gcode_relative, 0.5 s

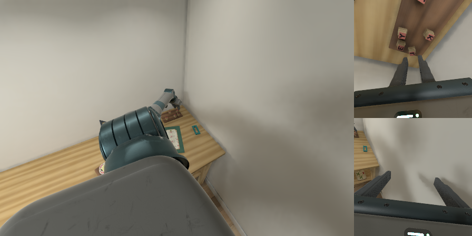R 529 -141 641, 60 57 -57, 79 -52 31, 128. L 451 888 64, 37 26 -89, -59 81 0, 30. Base. Head 66 46. Camera 87 75 848, 28 63 -72, 91 -41 0

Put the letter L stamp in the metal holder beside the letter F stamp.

T2 G91 G1 X-0.8 Y0.0 Z-19.3
